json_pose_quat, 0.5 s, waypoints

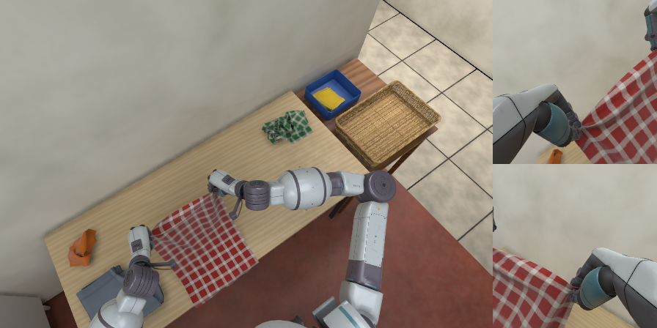R 746 -99 372, 28 24 -93, 94 14 32, 0, tips 21 51 153, 31 64 155, 6 59 153. L 732 205 360, 32 -4 -95, -94 13 -32, 0, tips 21 -48 154, 29 -66 155, 9 -59 154. Base. Camera 293 4 1500, 38 -21 -90, -56 -83 -4
{"right": {"position": [0.746, -0.099, 0.372], "rotation": [0.030, 0.628, 0.755, 0.185], "gripper": 0.000, "thumb": [0.021, 0.051, 0.153], "index": [0.031, 0.064, 0.155], "middle": [0.006, 0.059, 0.153]}, "left": {"position": [0.732, 0.205, 0.360], "rotation": [0.108, -0.648, 0.744, -0.121], "gripper": 0.000, "thumb": [0.021, -0.048, 0.154], "index": [0.029, -0.066, 0.155], "middle": [0.009, -0.059, 0.154]}, "base": [0.000, 0.000, 0.000]}

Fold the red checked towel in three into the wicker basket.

{"right": {"position": [0.811, -0.099, 0.312], "rotation": [0.045, 0.628, 0.754, 0.185], "thumb": [0.026, 0.085, 0.136], "index": [0.028, 0.037, 0.142], "middle": [0.007, 0.048, 0.147]}, "left": {"position": [0.795, 0.205, 0.300], "rotation": [0.116, -0.647, 0.743, -0.127], "thumb": [0.026, -0.086, 0.136], "index": [0.029, -0.040, 0.143], "middle": [0.007, -0.049, 0.148]}}
